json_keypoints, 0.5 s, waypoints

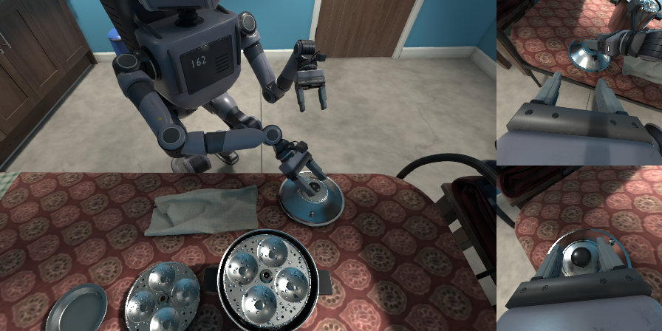R 683 -32 582, 82 15 -55, 18 -98 0, 65. L 507 156 685, 66 -48 -58, -58 -82 1, 65. Camera 873 -477 1211, -48 42 -77, 69 73 -3
{"right": {"points": [584.1, -49.4, 647.8, 675.7, 9.9, 582.3, 690.5, -73.4, 582.3]}, "left": {"points": [427.9, 213.3, 754.3, 482.6, 121.3, 685.3, 531.8, 191.1, 684.1]}}

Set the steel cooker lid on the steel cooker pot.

{"right": {"points": [587.1, -49.0, 637.4, 682.9, -13.1, 572.0, 689.4, -49.6, 572.0]}, "left": {"points": [427.9, 213.3, 754.3, 482.7, 121.3, 685.3, 531.8, 191.1, 684.1]}}
